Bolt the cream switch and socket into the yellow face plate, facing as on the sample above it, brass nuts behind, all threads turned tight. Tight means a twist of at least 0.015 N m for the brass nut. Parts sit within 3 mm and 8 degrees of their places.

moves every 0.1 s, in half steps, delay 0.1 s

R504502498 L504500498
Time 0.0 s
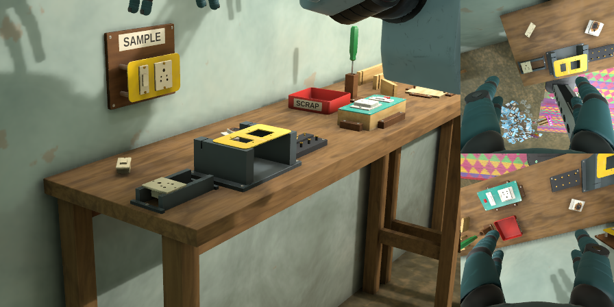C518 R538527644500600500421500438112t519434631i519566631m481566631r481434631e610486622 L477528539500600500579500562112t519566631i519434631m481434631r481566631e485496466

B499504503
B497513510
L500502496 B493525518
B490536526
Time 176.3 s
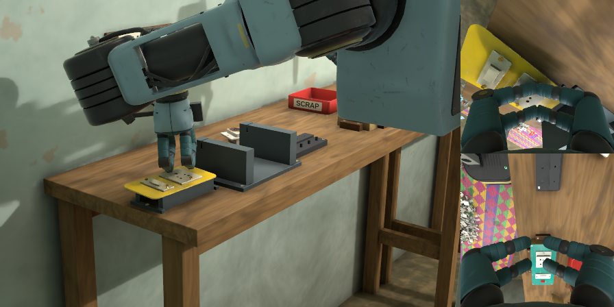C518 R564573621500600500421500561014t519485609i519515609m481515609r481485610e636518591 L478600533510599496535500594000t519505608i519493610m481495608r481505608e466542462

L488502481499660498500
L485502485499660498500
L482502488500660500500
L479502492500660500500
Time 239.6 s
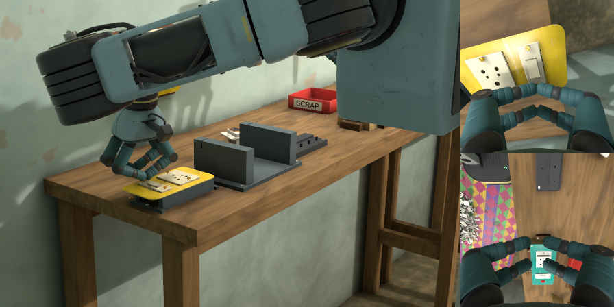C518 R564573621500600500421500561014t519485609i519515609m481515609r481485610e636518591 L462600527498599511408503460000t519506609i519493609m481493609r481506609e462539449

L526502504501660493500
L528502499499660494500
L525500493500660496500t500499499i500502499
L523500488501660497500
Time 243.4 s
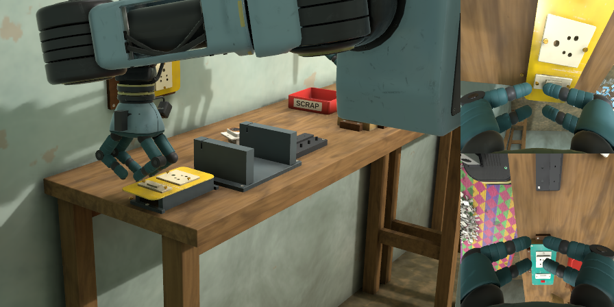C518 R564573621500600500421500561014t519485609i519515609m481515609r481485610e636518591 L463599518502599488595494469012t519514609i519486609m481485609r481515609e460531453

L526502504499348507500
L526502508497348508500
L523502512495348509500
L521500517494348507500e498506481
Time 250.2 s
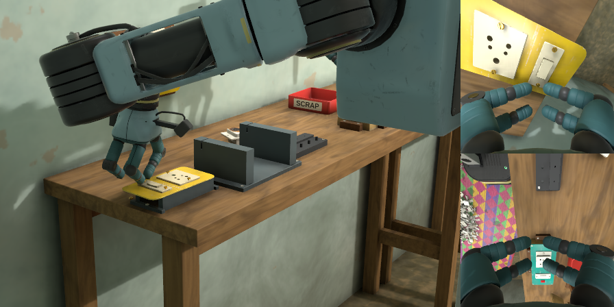C518 R564573621500600500421500561014t519485609i519515609m481515609r481485610e636518591 L459601524488599501469498405013t519515609i519486609m481485609r481514609e462540451

hold
L503502501
hold
L503504501
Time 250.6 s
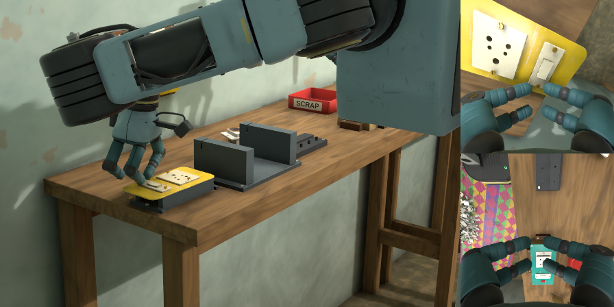C518 R564573621500600500421500561014t519485609i519515609m481515609r481485610e636518591 L459601524488599501469498405013t519515609i519486609m481485609r481514609e462540450

hold
hold
hold
L503502501
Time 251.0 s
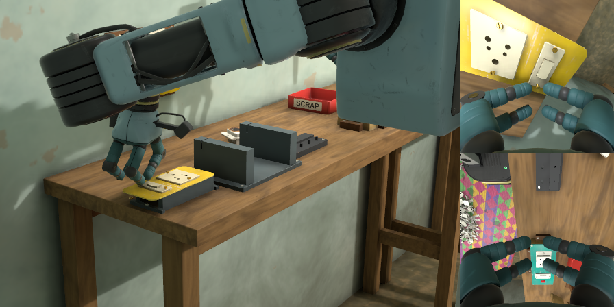C518 R564573621500600500421500561014t519485609i519515609m481515609r481485610e636518591 L459601524488599501469498405013t519515609i519486609m481485609r481514609e462540451

hold
L503504501
hold
hold
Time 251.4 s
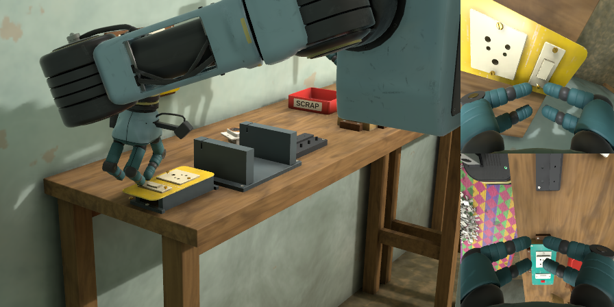C518 R564573621500600500421500561014t519485609i519515609m481515609r481485610e636518591 L459601524488599501469498405013t519515609i519486608m481485609r481514609e462540450

Li500499501
L503502501t500499500
L503500501500502500500t500506500i500493501m500494500r500506500
L503488501499512498500t500517504i500481505m500485504r500515504
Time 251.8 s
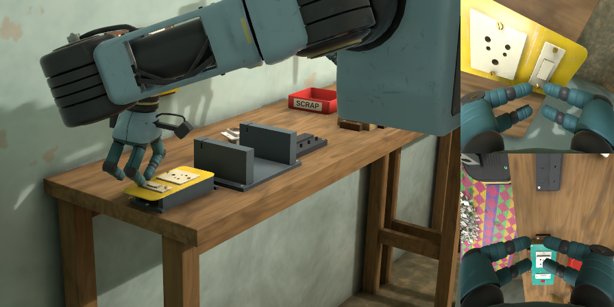C518 R564573621500600500421500561014t519485609i519515609m481515609r481485610e636518591 L459601524488599501469498405018t519517609i519483609m481483609r481516609e462540450

L503474501499524498500t500526516i500462520m500473520r500528520
L503470501499536498500t500534521i500465521m500467521r500533521
L503476501501542497500t500524516i500476515
L504486500499546498500i500487507
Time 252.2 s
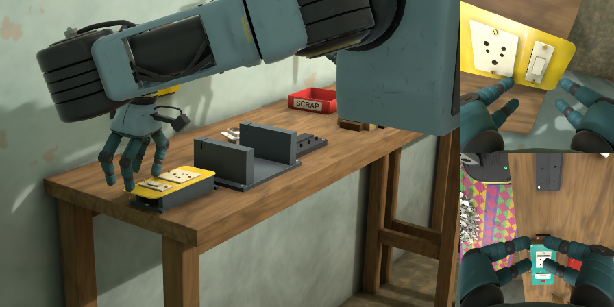C518 R564572621500600500421500561014t519485609i519515609m481515609r481485610e636518591 L459597524490599503454498411082t519550629i519451629m481454629r481546629e462538449

L503490503499548498500t500505502i500490503m500491502r500509502
L505488502498550496500i500492502
L511490500498550496500i500493501
L518490496497552497500
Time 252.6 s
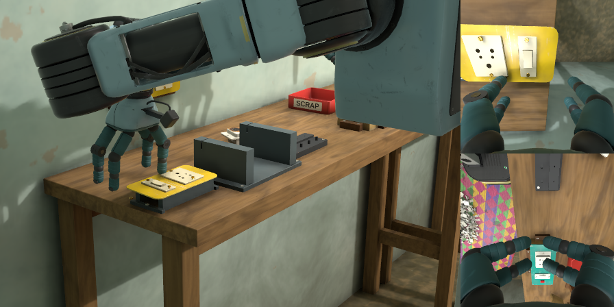C518 R564573622500600500421500561014t519485609i519515609m481515609r481485610e636518591 L458595525492600506431499427094t519555631i519444633m481445631r481555631e461536448

L525492493497554497500i500495499
L532496488495556498500i500495498
L537500484493560499500
L537508480490564498500
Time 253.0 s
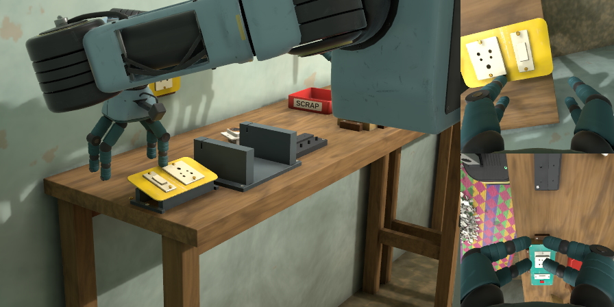C518 R564573622500600500421500561014t519485609i519515609m481515609r481485610e637518590 L458591527495599509419501442092t519555631i519446632m481445631r481555631e460535448

R507498497 L507498495501500502500t500501500i500492498 B500500500
L502504495501488502500i500492498
R504500498 L501508497i500491498
Li500491498
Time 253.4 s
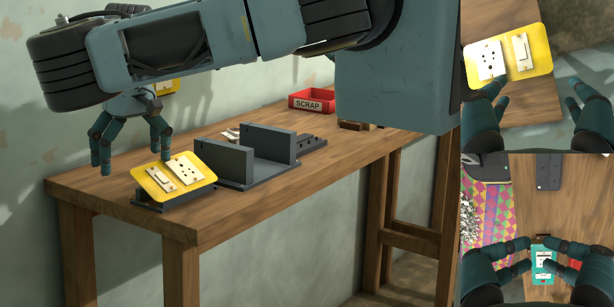C518 R565572621500600501421500561014t519485609i519515609m481515609r481485610e636518590 L458590526496599511419503441095t519556631i519444631m481445631r481555631e460535447

hold
L502506505
Li500496499
Li500498499
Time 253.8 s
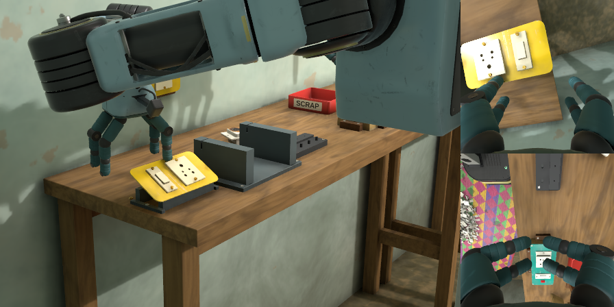C518 R564573622500600500421500561014t519485609i519515609m481515609r481485610e636518591 L458590527495599510418502442100t519556631i519440630m481445631r481555631e460535448

Li500499499
Li500501500
Li500502500
Li500503500
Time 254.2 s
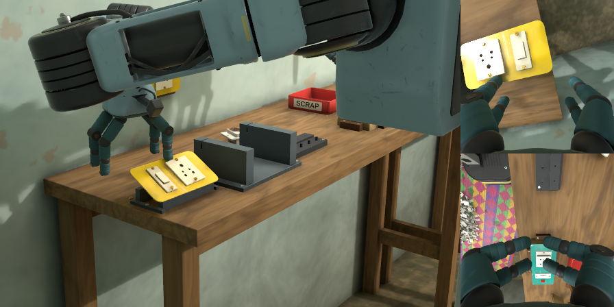C518 R564573622500600500421500561014t519485609i519515609m481515609r481485610e636518591 L458590527495599510418502443100t519556631i519440630m481445631r481555631e460535448

Li500503501
Li500504501
hold
Li500504501
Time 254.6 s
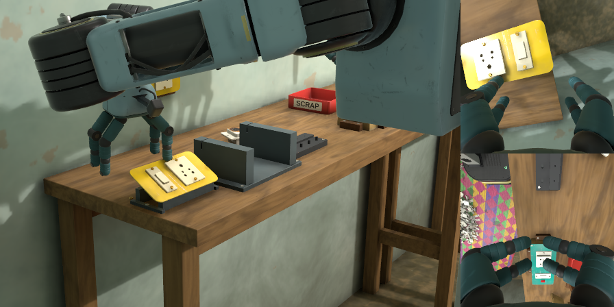C518 R564573622500600500421500561014t519485609i519515609m481515609r481485610e636518591 L458590527495599510418502442097t519556631i519442630m481445631r481555631e460535448

Li500504501
Li500504501
Li500504501
hold
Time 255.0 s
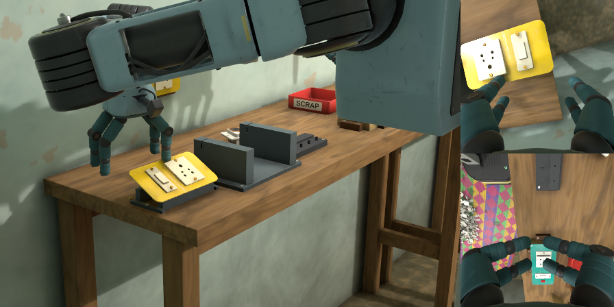C518 R564573622500600500421500561014t519485609i519515609m481515609r481485610e636518591 L458590527495599510418502442095t519556631i519444631m481445631r481555631e460535448

Li500503501
hold
hold
hold
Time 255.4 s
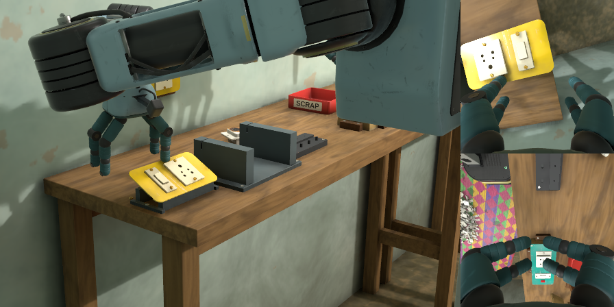C518 R564573622500600500421500561014t519485609i519515609m481515609r481485610e636518591 L458590527495599510418502442094t519556631i519446631m481445631r481555631e460535448

hold
hold
Li500501500
hold
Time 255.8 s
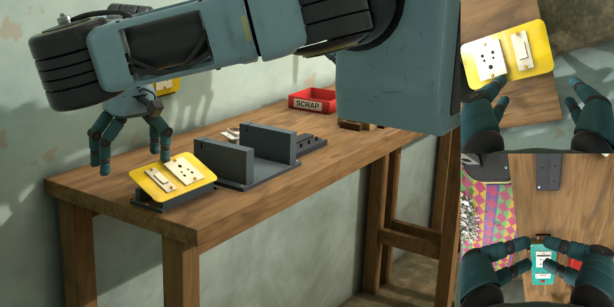C518 R564573622500600500421500561014t519485609i519515609m481515609r481485610e636518591 L458590527495599510418502442094t519556631i519446631m481445631r481555631e460535448

Li500500501
hold
hold
Li500501500
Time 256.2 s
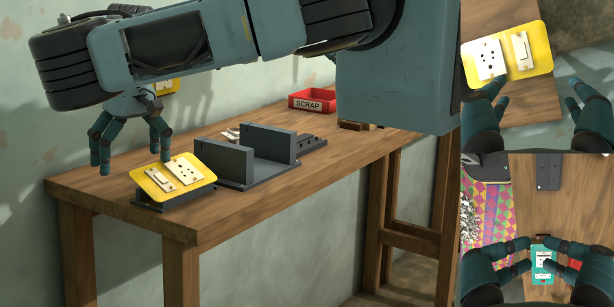C518 R564573622500600500421500561014t519485609i519515609m481515609r481485610e636518591 L458590527495599510418502442095t519556631i519445632m481445631r481555631e460535448

Li500500499
hold
hold
R503502501
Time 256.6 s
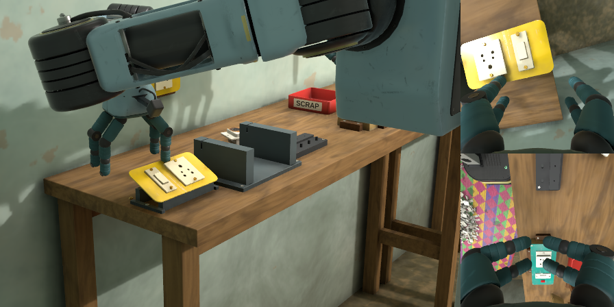C518 R564573622500600500421500561014t519485609i519515609m481515609r481485610e636518591 L458590527495599510418502442095t519556631i519445631m481445631r481555631e460535448

hold
L503504501
L500508504
L498512505
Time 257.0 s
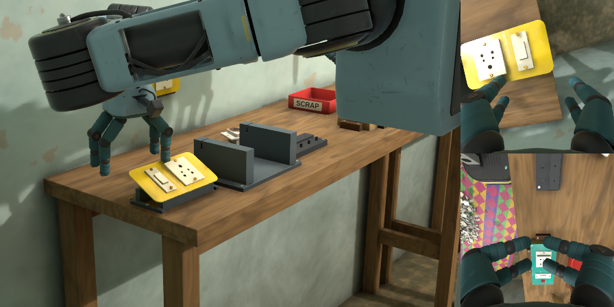C518 R564573622500600500421500561014t519485609i519515609m481515609r481485610e636518591 L458591527495599510418502443095t519556631i519445631m481445631r481555631e460535448

L496514506
L496514506
L496514506
L496514506i500499500
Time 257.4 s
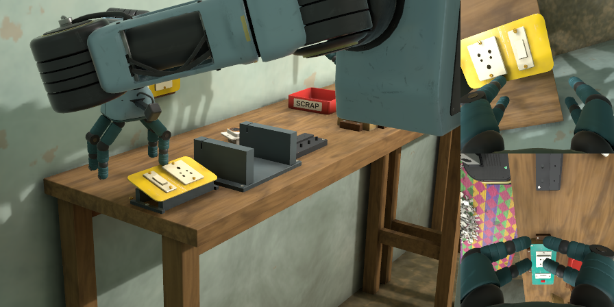C518 R564573622500600500421500561014t519485609i519515609m481515609r481485610e636518591 L457592528495599510418502443095t519556631i519445631m481445631r481555631e461536449

L496514506
L496514506i500499501
L498516505
L498516505
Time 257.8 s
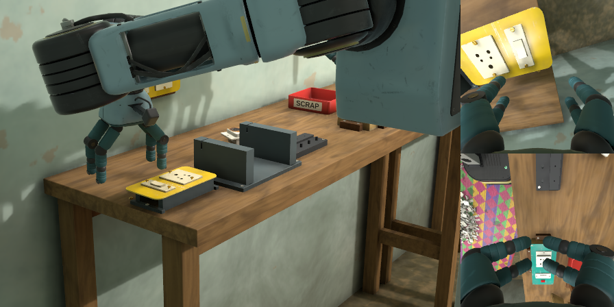C518 R565573621500600500421500561014t519485609i519515609m481515609r481485610e636518591 L456595529495599510418501443096t519556631i519444632m481445631r481555631e461536450

L498516505i500501500
L498516505
L497512503
L499508503
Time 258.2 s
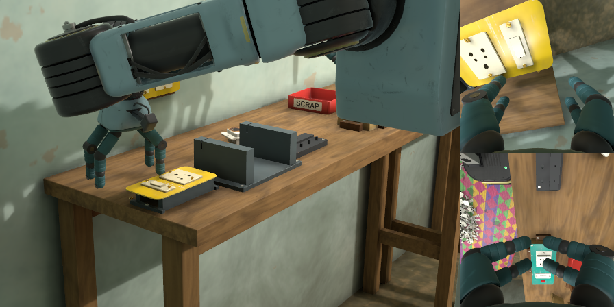C518 R564573621500600500421500561014t519485609i519515609m481515609r481485610e636518591 L455597529495599510418501443095t519556631i519445631m481445631r481555631e461537450

hold
hold
hold
hold
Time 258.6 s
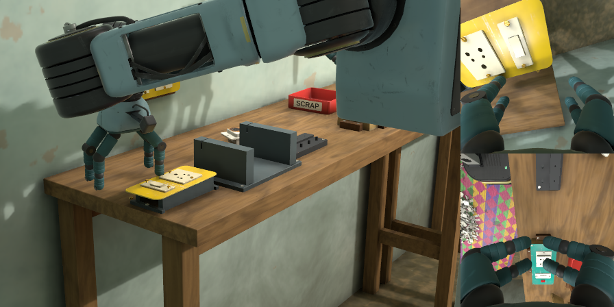C518 R565573621500600500421500561014t519485609i519515609m481515609r481485610e636518591 L455597529495599510418502443095t519556631i519444631m481445631r481555631e461537450

hold
L499502503
L496502506
L493500510
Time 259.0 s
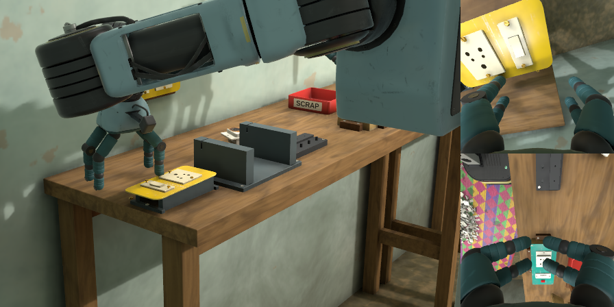C518 R565573621500600500421500561014t519485609i519515609m481515609r481485610e636518591 L454597529495599510418502443095t519556631i519444631m481445631r481555631e461537451

L491498510i500501500
L491496510
L495496509
L498498505
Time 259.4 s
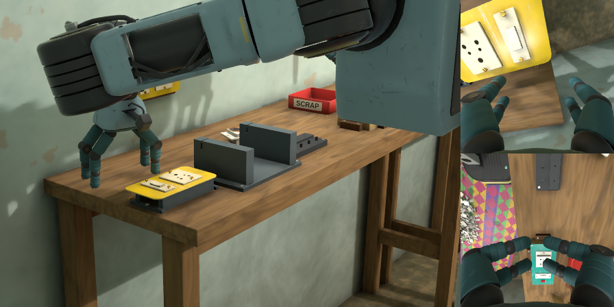C518 R564573622500600500421500561014t519485609i519515609m481515609r481485610e636518591 L453597531495599510418501443095t519556631i519445631m481445631r481555631e461537452

hold
hold
hold
L511466500497522499500t500499500
L523438497496548500500
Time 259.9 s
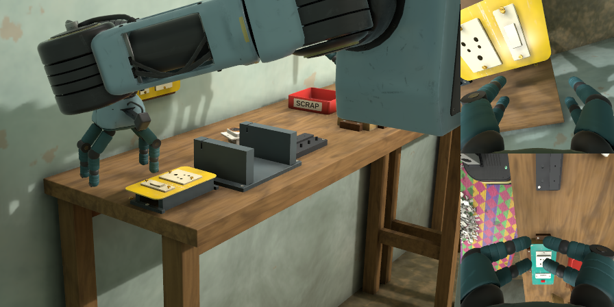C518 R564573622500600500421500561014t519485609i519515609m481515609r481485610e636518591 L453596531495599510417501445095t519556631i519445631m481445631r481555631e461537452

L544442492493584499500
L563470485488614499500
L575496482487632499500
L581510480486638502500
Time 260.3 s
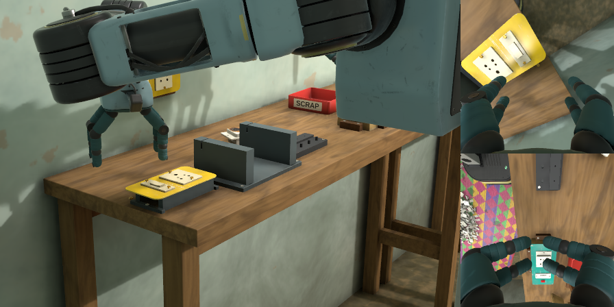C518 R565573621500600500421500561014t519485609i519515609m481515609r481485610e636518591 L460589529499600507401500487094t519555631i519445631m481445631r481555631e460533452

L581514480488630503500
L575514482491614504500
L555510487493578503500
L532506493
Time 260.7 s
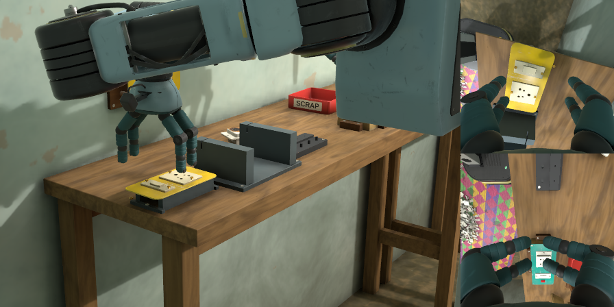C518 R565573622500600500421500561014t519485609i519515609m481515609r481485610e636518591 L473591526499600501418499558094t519555631i519445631m481445631r481555631e461533454

hold
hold
L503502501499502498500
hold
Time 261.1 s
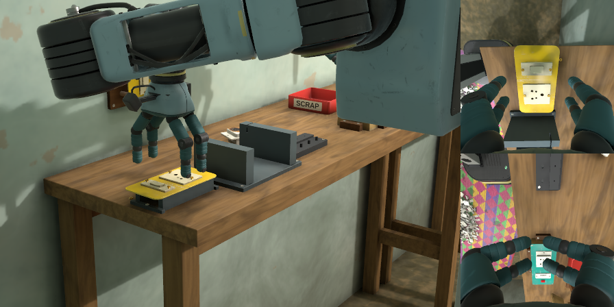C518 R564573622500600500421500561014t519485609i519515609m481515609r481485610e636518591 L474591525499600499423500563094t519555631i519445631m481445631r481555631e461533454

hold
hold
hold
L503526501
L504546498
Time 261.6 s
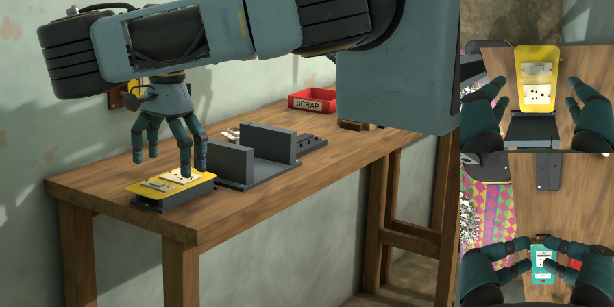C518 R564573621500600500421500561014t519485609i519515609m481515609r481485610e636518591 L474591525500600499423500564094t519555631i519445631m481445631r481555631e461534454

L504554498
L504546498
L502530499501498502500
hold
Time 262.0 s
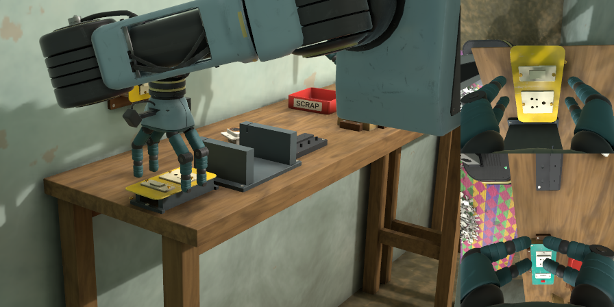C518 R564573621500600500421500561014t519485609i519515609m481515609r481485610e636518591 L474598525500600499423501564094t519555631i519445631m481445631r481555631e462537454

hold
hold
hold
Lt500495500i500506500m500506500r500493500
Lt500497500i500502500m500502500r500497501
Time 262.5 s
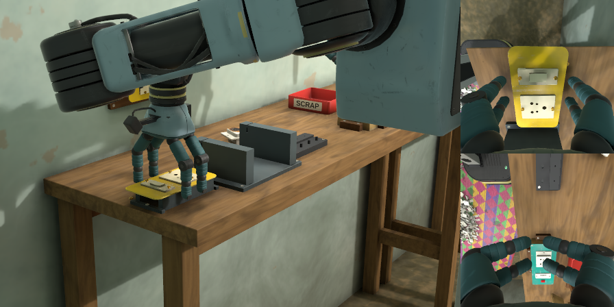C518 R565573621500600500421500561014t519485609i519515609m481515609r481485610e636518591 L474600524499600500422500563094t519555631i519445631m481445631r481555631e462537453

Lt500495500i500508501m500508501r500491501
Lt500496500i500505500m500505500r500494500
Lt500496500r500496500
Lt500496500i500503500m500504500r500496500
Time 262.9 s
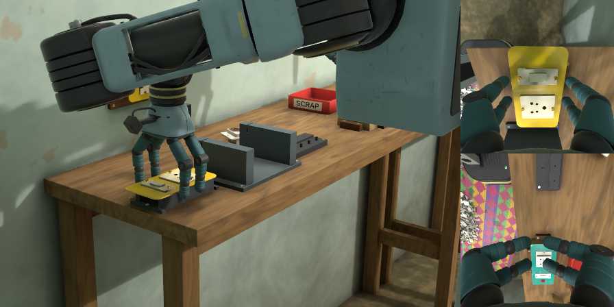C518 R564573621500600500421500561014t519485609i519515609m481515609r481485610e636518591 L474600524499600500422500563080t519549631i519452631m481452631r481547631e462537453

Lt500496500i500504500m500504499r500501500
Lt500499500i500501500m500501500r500499500
Lt500497500i500506500m500506500r500493500
Lt500493500i500511500m500511501r500486500
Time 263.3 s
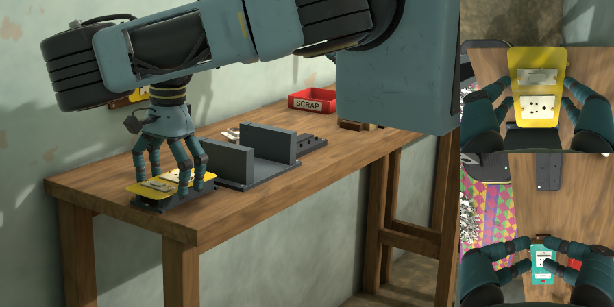C518 R564573621500600500421500561014t519485609i519515609m481515609r481485610e636518591 L474600524499600500422500563078t519547631i519453631m481453631r481547631e462537453

Lt500492500i500512500m500513500
hold
Lm500512500
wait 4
L503496501
L503492501
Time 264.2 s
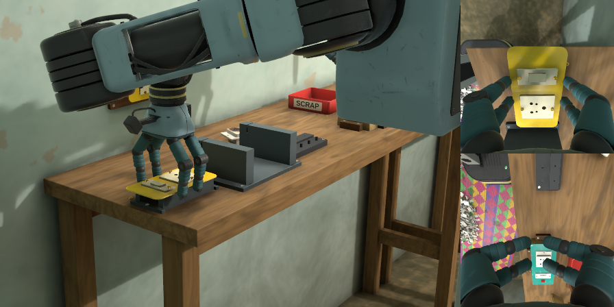C518 R564573622500600500421500561014t519485609i519515609m481515609r481485610e636518591 L474600524499600500422500563076t519546631i519454631m481454631r481546631e462537453

L503484503
L503478503
L503472501
L503462503e490476476
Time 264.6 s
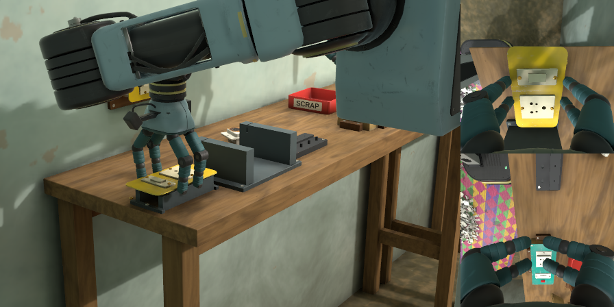C518 R564573621500600500421500561014t519485609i519515609m481515609r481485610e636518591 L474597525499600500422500563076t519546631i519454631m481454631r481546631e461536453

L508436508
L519414518
L542424541
L568450566
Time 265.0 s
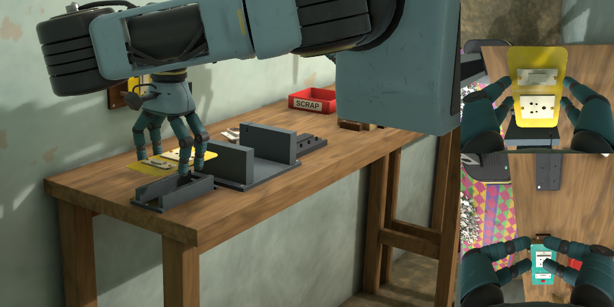C518 R564572621500600500421500561014t519485609i519515609m481515609r481485610e636518591 L477585527499600500422499563076t519546631i519454631m481454631r481546631e461530456

L587478584499498498500
L595492594
L598498595
L598500595502498499500
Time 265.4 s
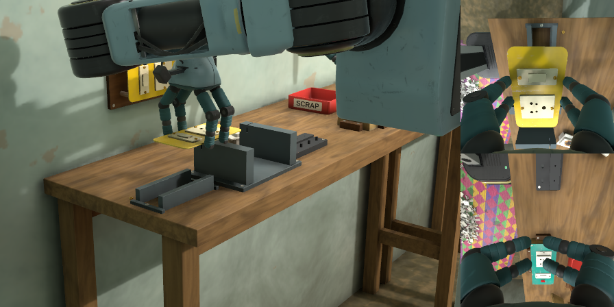C518 R565573622500600500421500561014t519485609i519515609m481515609r481485610e636518591 L490582541500600499422501562076t519546631i519454631m481454631r481546631e467530473

L597502591
L590506585
L575508572
L556508554
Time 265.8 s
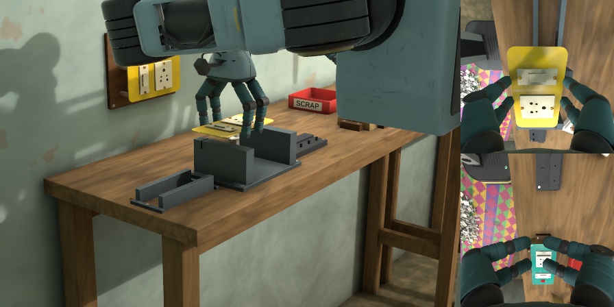C518 R565573622500600500421500561014t519485609i519515609m481515609r481485610e636518591 L503582553500600499421501562076t519546631i519454631m481454631r481546631e478530487

L535506535
hold
L508504508
hold
